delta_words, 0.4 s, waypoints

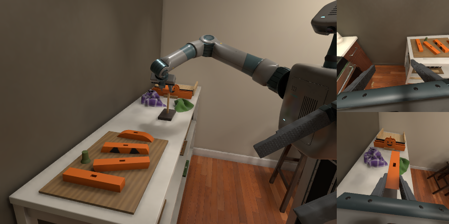R 9 305 1233, 17 59 79, 98 0 -21, 39. L 168 173 245, -79 62 5, 6 -2 100, 128. Base. Camera 1356, 2 34 94, 100 -6 0

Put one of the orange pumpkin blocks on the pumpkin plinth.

R down 85 near 1 tipaway 0 close 12 L right 0 tipaway 0 B500500500
